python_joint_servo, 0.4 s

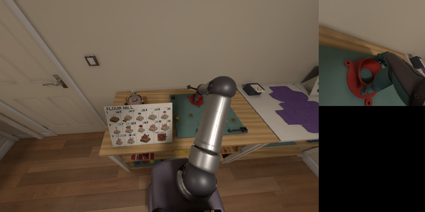R joints 25 57 6 73 -44 13 46, 698 -258 53, 4 -3 -100, 86 -50 5, 94, tips 16 -5 125, 20 106 124, 3 103 125, -13 100 122, -28 99 105. Torso joints 727. Base. Camera 20 147 759, 65 -5 -76, -8 -100 0
arm.servo_j([0.440, 1.002, 0.103, 1.273, -0.766, 0.232, 0.808])
arm.gripper.move(0.094)
arm.move_thumb(0.016, -0.005, 0.125)
arm.move_index(0.020, 0.106, 0.124)
arm.move_middle(0.003, 0.103, 0.125)
arm.move_ring(-0.013, 0.100, 0.122)
arm.move_little(-0.028, 0.099, 0.105)
torso.move(0.727)
base.move(0.000, 0.000, 0.000)

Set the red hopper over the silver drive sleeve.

arm.servo_j([0.451, 0.992, 0.122, 1.277, -0.802, 0.243, 0.832])
arm.gripper.move(0.079)
arm.move_thumb(0.015, 0.038, 0.125)
arm.move_index(0.020, 0.079, 0.129)
arm.move_middle(0.004, 0.084, 0.125)
arm.move_ring(-0.012, 0.092, 0.123)
